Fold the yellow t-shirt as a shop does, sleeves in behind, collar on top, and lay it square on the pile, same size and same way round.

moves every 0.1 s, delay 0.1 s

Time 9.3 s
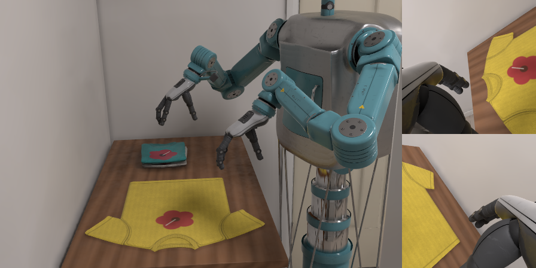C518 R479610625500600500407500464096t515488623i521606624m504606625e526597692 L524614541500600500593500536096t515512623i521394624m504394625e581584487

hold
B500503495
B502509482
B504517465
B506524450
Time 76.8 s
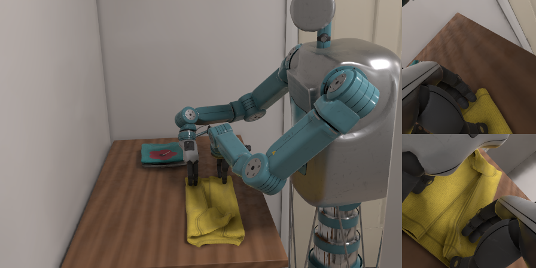C518 R489665624500600500504500400034t516523624i521571626m505571625e546617682 L516665626500600501505501400034t515478624i521429625m504429625e539623534

R500504501t500505500i500494500m500495500 Lt500495500i500505500m500505500
Rt500505500i500494500m500495500 Li500505500m500505500
Rt500506500i500494500m500495500 Lt500495500i500505500m500505500
Rt500506500i500493500m500495500 L499504498t500495500i500505500m500505500
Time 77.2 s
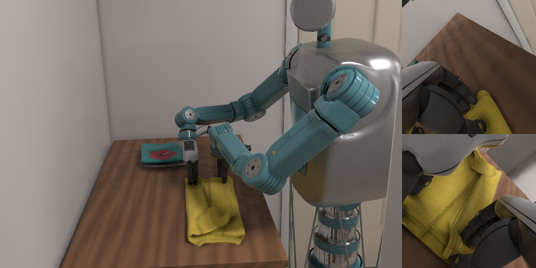C518 R489665624500600500504500400024t516526625i521565626m504565625e546617682 L516665626500600501505501400023t515473625i521435625m504435625e539623534

R501503501t500506500i500493500m500495500 Lt500495500i500505500m500505500
Rt499506499i500493499m500495500 Lt500494500i500505500m500505500
Rt500507499i500492499m500495500 Lt500494500i500506500m500505500
Ri500493500m500495500 Lt500493500i500506500m500505500
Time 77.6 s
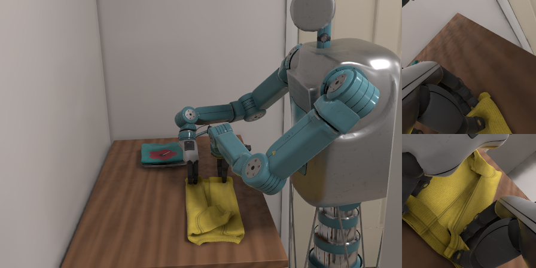C518 R489665624500600500504500400012t515532625i521558626m504559625e546617682 L516665626500600501505501400014t515469625i521439626m504441625e539623534

Rt500505500i500494500m500495500 Lt500493499i500507499m500506499
R500504502t500505500i500497499m500494500 Lt500492499i500507499m500506499
Rt500506500m500494500 Lt500496499i500505500m500506500
Rt500504499m500494499 L499504499i499501500m500506500
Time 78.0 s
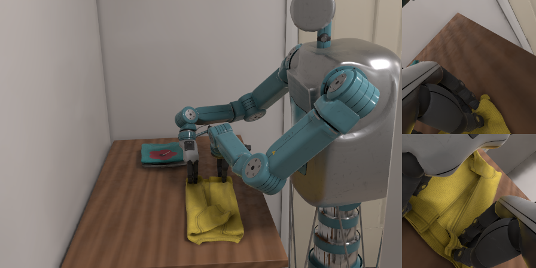C518 R489665624500600500504500400004t515534625i522553626m504554626e546617682 L516665626500600501505501400005t515465625i522444626m504446626e539622534

R500504501t501509497i499493497m500497498 Li499501499m500507499
Rt502521493i498486494m501493496 Lt501488497i499507497m500503498
R500503502t503531488i497480491m501490495 Lt502477493i499514495m501506496
Rt504534486i498479490m501489495 Lt504468487i498521492m501509494
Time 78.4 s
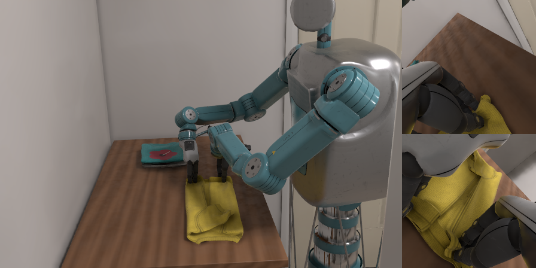C518 R489665624500600500504500400001t514534625i521549625m504552626e546617682 L516665626500600501505501400004t514466625i521446626m503449627e539622534

Rt505534485 Lt504467485i498522490m501510494
R500504501m501489494 L500504498t504467485m501511494
hold
hold
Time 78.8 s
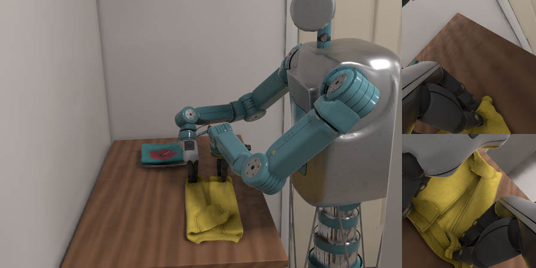C518 R489665624500600500504500400000t514535625i521549625m505551626e546617683 L516665626500600501505501400000t514464625i521448626m503449626e539622534

R500503501 Li498521490
hold
hold
hold
hold
hold
L499505499
hold
L499504498
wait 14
R500497498 L499498495e494497493
R500490494 L500491490500500500500e488492486
R500483490501500500500 L500484488501500500500e486489481
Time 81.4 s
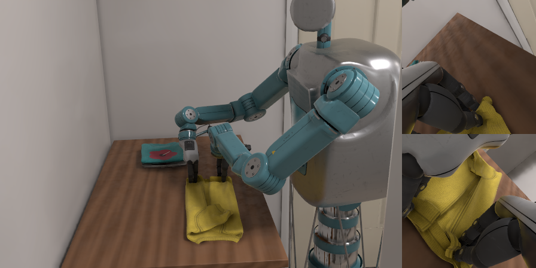C518 R489664624500600500504500400000t514535625i521549625m505551626e546617682 L516664625500600500505500400000t514464625i521448626m503449626e538622533

R500479487 L501479487502500500500e486488480
R500477486 L501477485502501500500e490490480
R500476484 L500476483502501500500e494493480
R501474481501500500500 L501475481503500500500
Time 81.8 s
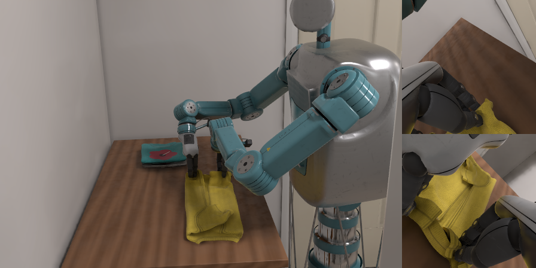C518 R489654618500600501504501400000t514535625i521549625m505551626e542615681 L516655618499600503504503400000t514464625i521448626m503449626e532617523

R501474479502500500500 L501474479503500500500
R501474476 L501474476503500499500
R501475474501499500500 L501475474503500499500
R502476472501499500500 L502477472503500500500
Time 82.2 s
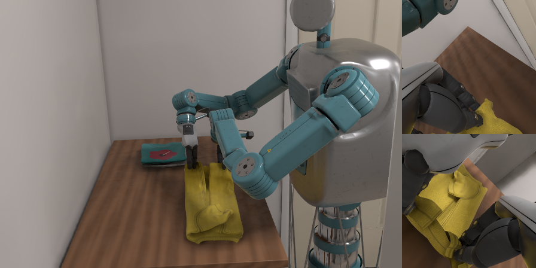C518 R489645610500600503504503400000t514535625i521549625m505551626e537613677 L516645610499600507504507400000t514463625i521448626m503449626e531616515

R502478471501500500500 L502479470503500500500
R502482470502500500500 L502482469504500500500
R502485470 L502484470504500500500
R502487470501500500500 L502487471503500500500
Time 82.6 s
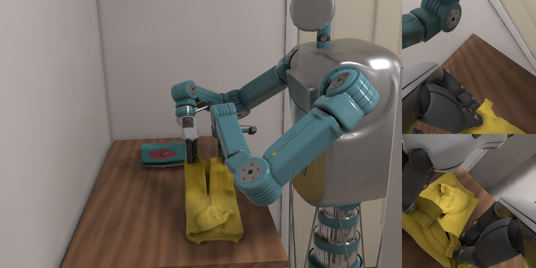C518 R490635597500600505505505400000t514535625i521549625m505551626e529611668 L517635598499599513504513401000t514463625i521448626m503449626e533614502

R502489472501500500500 L502490472502501500500
R502492474501500500500 L502492473502501499500
R501493476501500501500 L501493475503500499500
R501495478501500501500 L501495479
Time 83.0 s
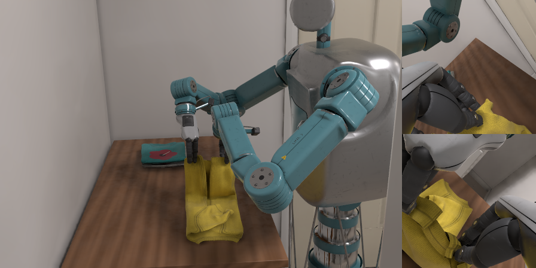C518 R491630585500600507505507400000t514535625i521549625m505551626e524608658 L517630585499599517504517402000t514463625i521448626m503449626e537612490

R501495482 L501496483501500500500
R501497490 L501498490501500500500
R500499497500500500500
hold
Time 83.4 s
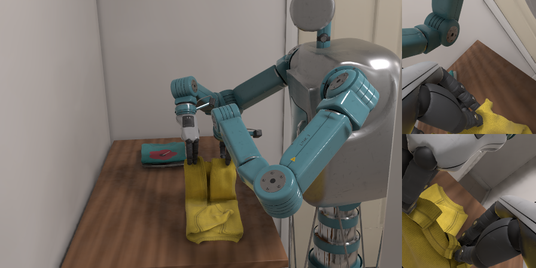C518 R491628578499600509505509400000t514535625i521549625m505551626e521607652 L518628578499598520504520402000t514463625i521448626m503448626e540610482

hold
hold
hold
R500494499 L500494499501500500500
R500488497501500500500 L500487497
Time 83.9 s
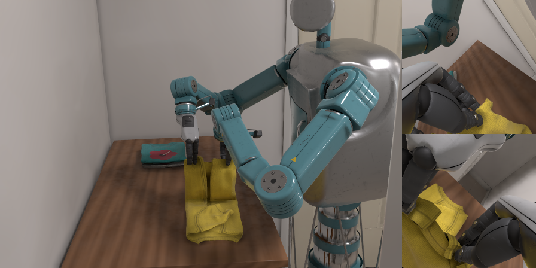C518 R491628578499600509505509400000t514535625i521549625m505551626e521607652 L518628578499598520504520402000t514463625i521448626m503448626e540610482

R501484494 L501484495502500500500
R501484492501500499500 L501484493503500500500
R501487489501500500500e491487491 L501486490503500500500
R501492484502500500500e491484491 L501491485503500500500
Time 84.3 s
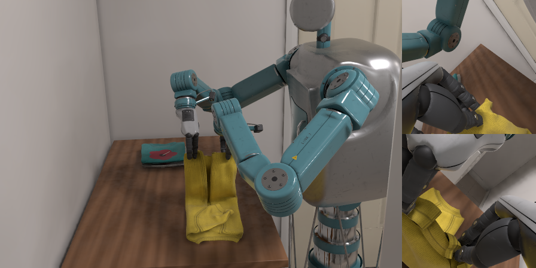C518 R491622575500600510505510401000t514535625i521549625m505551626e519603649 L518622576499597523504523403000t514463625i521448626m503448626e540608480

R501499480e493488486 L501498480503500500500
R502504476501500500500 L501505476503500500500
R502510475501500500500 L502511475503500500500
R501513476501500500500 L502513476503500500500
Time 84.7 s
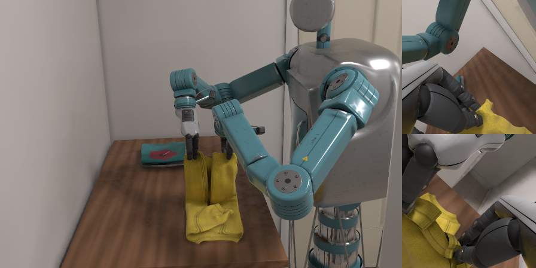C518 R492621566500599512505512401000t514535625i521549625m505551626e516599641 L518621567499596528504528404000t514463625i521448626m503448626e549607470

R501514479501500500500 L501514478502500500500
R501514482501500501500 L501514481502500500500
R501513485501500501500 L501514484502500500500
R501512487501500500500 L501513486502500500500
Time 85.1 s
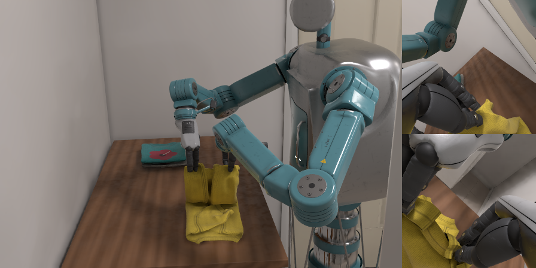C518 R492627558500599514505514401000t514535625i521549625m505551626e516599635 L519627559499595531504531405000t514463625i521448626m503448626e557606464

R501510488501500500500 L500511489502500500500
R501509491 L500509491502500500500
R500505495
hold
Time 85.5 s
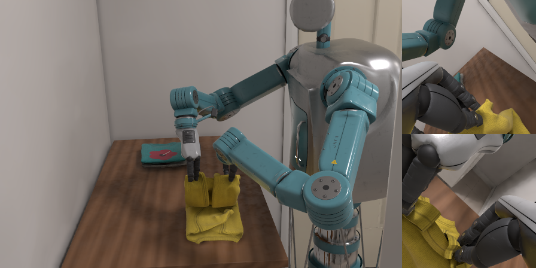C518 R492631553500599516505516401000t514535625i521549625m505551626e517600631 L519631554499594534504534406000t514463625i521448626m503448626e562606461

R500500500 L500500500
hold
hold
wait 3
R500504496501500500500 L501504496501500500500
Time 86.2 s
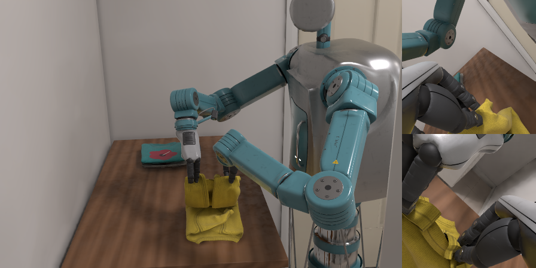C518 R492632552500599515505515401000t514535625i521549625m505551626e517600630 L519632553499594534504534406000t514463625i521448626m503448626e563606461

R500508492e499495495 L501509492
R500512489501500501500e498492494 L501513489502500501500
R500514488501500501500e498492493 L500515488502500501500
R501516486501500500500e499493489 L500517486502500500500
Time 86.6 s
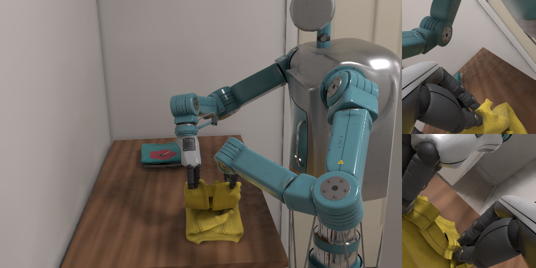C518 R492636549499599517504517402000t514535625i521549625m505551626e517598628 L519636550498593536504536407000t514463625i521447626m503448626e566605460

R501518485502500500500e500493487 L501518485502500500500
R501519484e501493485 L501519484503500500500
R501519484501500501500e502494484 L501520484
R501520486501500500500e503495484 L501521485502500500500
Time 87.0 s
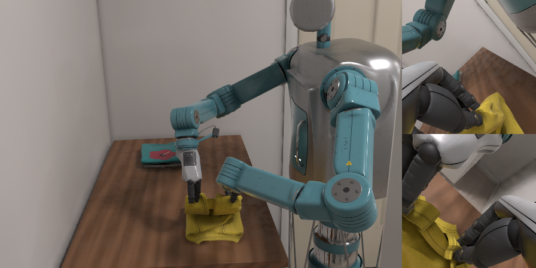C518 R492644542499598520504520402000t514535625i521549625m505551626e517595623 L519644543498592539504539408000t514463625i521447626m503448626e572606458

R500520487501500500500e503495484 L501520487502500500500
R500519489e504496486 L501519489502500500500
R501518492e504498488 L501518491
R500515494e504499491 L501516494
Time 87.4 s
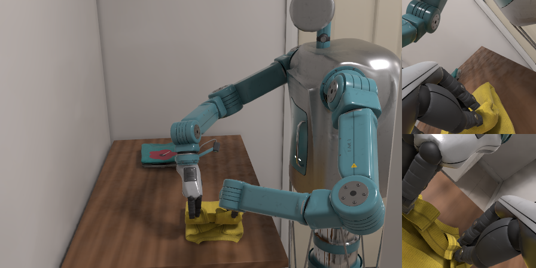C518 R492653537499598521504521402000t514535625i521549625m505551625e519593614 L519653538498591542504542409000t514463625i521447626m503448626e576607458

R500513496e503501493 L500513496
R500507498 L500508497
R500502499
hold
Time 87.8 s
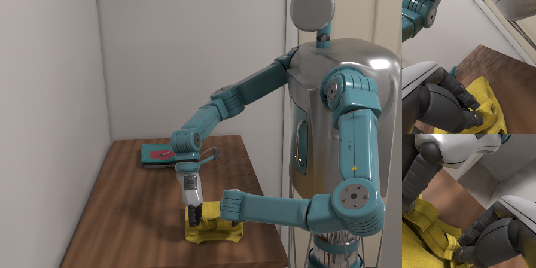C518 R492657536499598521504521402000t514535625i521549625m505551625e520593612 L519657537498591542504542409000t514463625i521447626m503448626e577609458

hold
R500500499i498480490m500490495 L500500499499500500500
R500501498498500500500t504524490i499490495m499497496 L500500498497500500500t503478491i499513494m502504496
R501501496497500500500t502505497i500506500m499509499 L500500497496500500500t502497497i500495500m501492499
R500501496497500500500t501491499i500516501m499517501 L500500497495500500500t501510499i500491498m501486499
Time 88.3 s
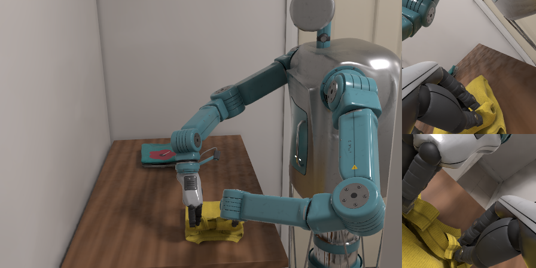C518 R492657535499598519504519402000t514536625i521550626m505552625e520594613 L519657536498592539504539408001t514463625i521447626m504447626e576608458

R501501495496500500500t501488500i500517501m500516501 L500500496494500500500t501513500i501485499m500487499
R501501495496500500500t501487500i500516499 L500500496493500500500t501515501i501485499m500489500
R500500496496500500500t500494500i500507499m500503499 L500500496494500500500t500507500i500491500m500495500
R500500496496500500500t500499500i500502499 L500500496495500500500t500501500i500498500
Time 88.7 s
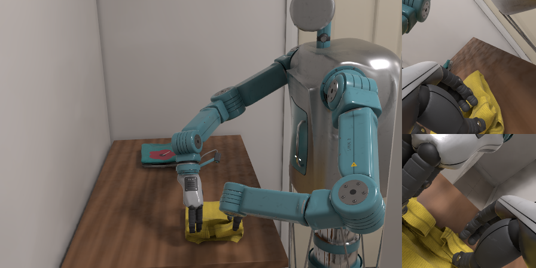C518 R493657533499599515504515401026t515526624i521567626m504568626e520595613 L519657534498595532504532405026t515474624i521433625m504433625e576606457

R500501497497500500500i500499500 L500500496495500499500
R500501497497500500500 L500500498496500499500i500502500m500501500
hold
L500500500
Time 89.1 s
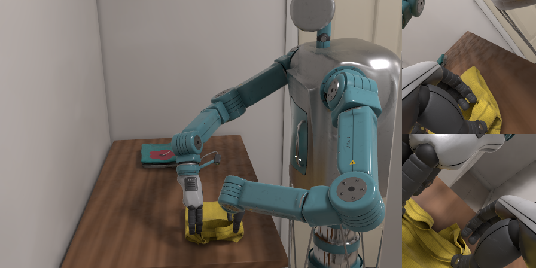C518 R493657531499600509504509401028t515525624i521569625m504568625e520596614 L519657532499597525504525403029t515475624i521431625m504431625e574605456

hold
hold
hold
R501502494499500499500 L500501494497500500500
R501503489498500499500 L501502489494500500500
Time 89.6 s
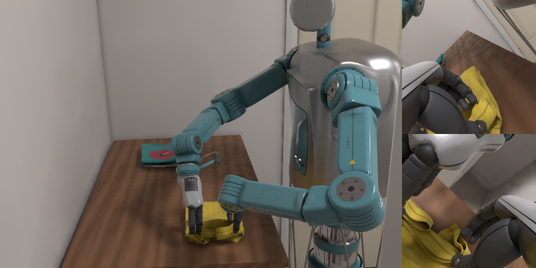C518 R493657531499600509504509400028t515525624i521568625m504568625e520596614 L519657532499597524504524403028t515475624i521432625m504432625e574604456

R501502487497500500500 L501502487494500500500
R501501488497500500500 L501502488494500500500
R501501489497500500500 L501501489494499499500
R501501491497500500500 L501501491494499499500
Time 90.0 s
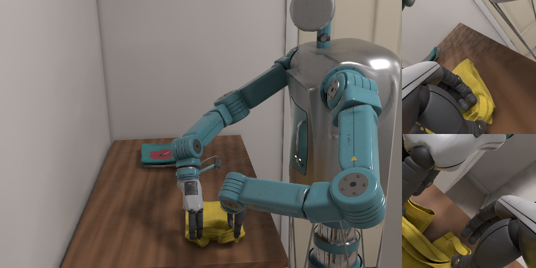C518 R493658525500600505504505400028t515525624i521568625m504568625e523597609 L520658526499599515504515401028t515475624i521432625m504432625e575602455

R501500492497500500500 L500500493494500500500
R500499494497500499500 L500499494494500500500
R500497495 L500497495495500500500
R500494495e498493498 L500494497496500500500
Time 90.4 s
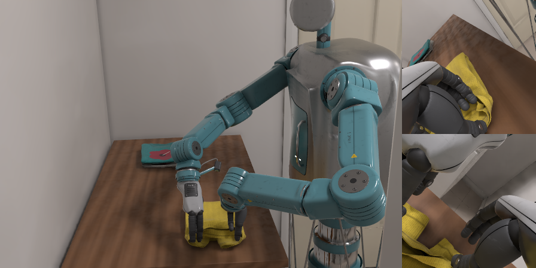C518 R493658522501600500504500400028t515525624i521568625m504568625e524597606 L520658523499600506505506400028t515475624i521432625m504432625e574600454

R500489496e495489500 L500490498496500500500
R500487498e495490502 L501487498496500499500
R500487500 L500487499497500499500
R500489501 L500489501498500500500
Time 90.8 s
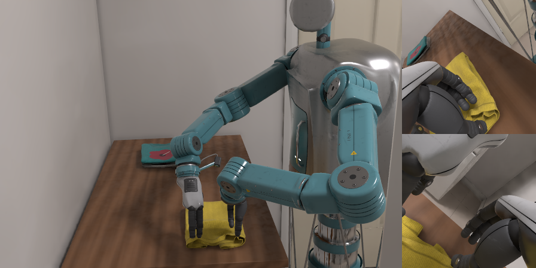C518 R493654521501600500504500400028t515525624i521568625m504568625e523594606 L520654522500600501505501400028t515475624i521432625m504432625e573598453

R499491505 L499490505
R499491509 L499491510
R499491514 L499492515
R499492518 L499492518
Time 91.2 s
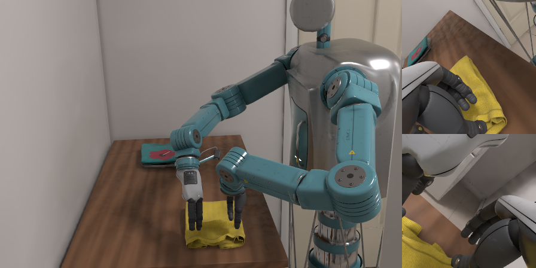C518 R493649523501600500504500400028t515525624i521568625m504568625e520592610 L520650525499600499505500400028t515475624i521432625m504432625e572598453

R499493522 L499492521
R499494522 L499493522
R499496514 L499496514
hold
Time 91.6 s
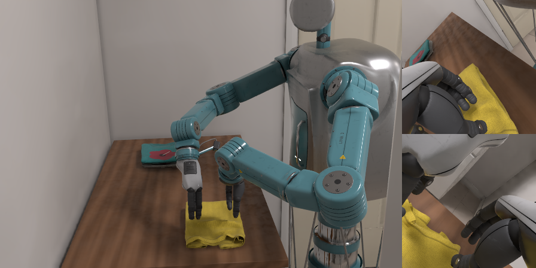C518 R493646532500600500504500400028t515525624i521568625m504568625e516592621 L519646533499600499505499400028t515475624i521432625m504432625e567602457

L500500500
hold
hold
hold
R500500508t500496500i500503500m500504500 L500500508t500504500i500496500m500496500
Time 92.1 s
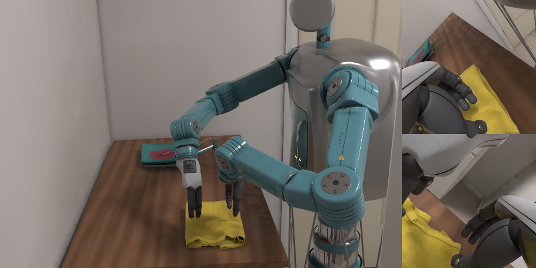C518 R493646533501600500504500400028t515525624i521568625m504568625e516592622 L519646534499600500505500400028t515475624i521432625m504432625e566602458

R500500516 L500500516
R499500523t500497500i500503500 L499500522t500503500
R499501525e495499527 L499500525500501500500
R499501527 L499500527
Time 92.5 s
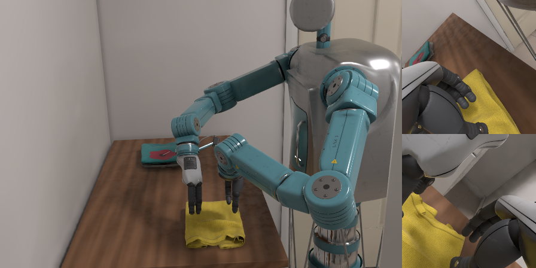C518 R493646540501600500504500400035t515522624i521571625m504572625e515593629 L519646541499600500505500400035t515478624i521428625m504428625e563606461

R498501529500500500500 L499501529e482511517
R498501530 L499501530
R499501530500500500500 L499501530
R499501529 L499501529501500499500
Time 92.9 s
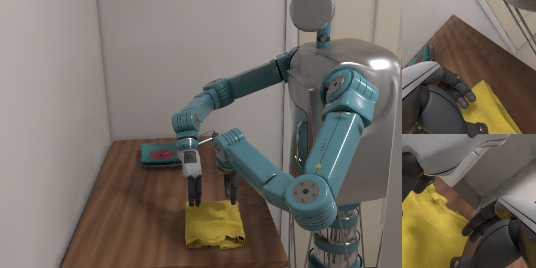C518 R492647552500600500504500400035t515522624i521572625m504572625e514593641 L519647554499600500504500400035t515478624i521428625m504428625e555611469

R499502528500500500500 L499502528
R499505526 L499505526
R499509524 L499508524
R498513520 L499513521
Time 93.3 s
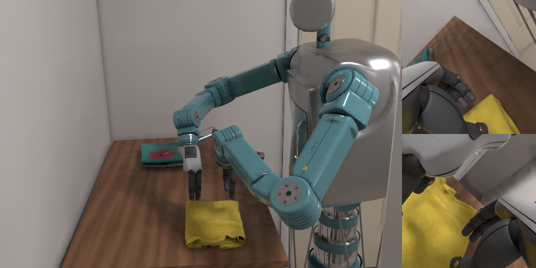C518 R492648564500600500504500400035t515522624i521572625m504572625e515594653 L519648565501600500504500400035t515478624i521428625m504428625e549616478

R499516517e504504513 L499516518
R499516515 L499516515
R499514512 L499513511
R499509507 L500508506
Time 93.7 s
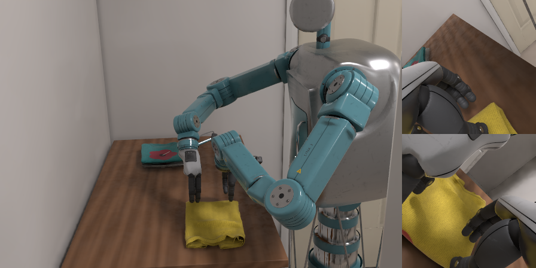C518 R492655572500600500504500400035t515522624i521572625m504572625e518597660 L518655573501600500504500400035t515478624i521428625m504428625e547621486

hold
hold
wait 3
R500502500 L500502500
R500506499 L500506499
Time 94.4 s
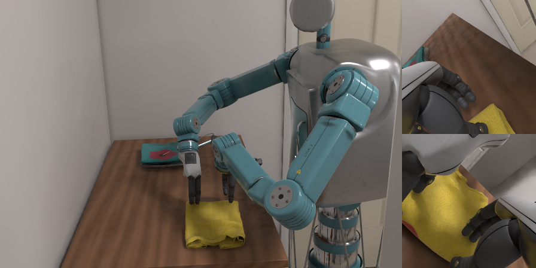C518 R492656573500600500504500400035t515522624i521572625m504572625e518597660 L519656574500600500504500400035t515478624i521428625m504428625e548621487

R500509499 L500510499
R500511500 L499512499
R500513500 L499512499
R501513500 L500512499
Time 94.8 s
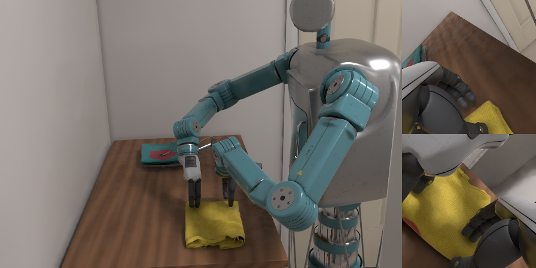C518 R492660573500600500504500400035t515522624i521572625m504572625e518599660 L518660573500600500504500400035t515478624i521428625m504428625e549622486

R500512500 L501512498
R500510500 L500511499500500501500
Rm500500501 L500509499
L500506499
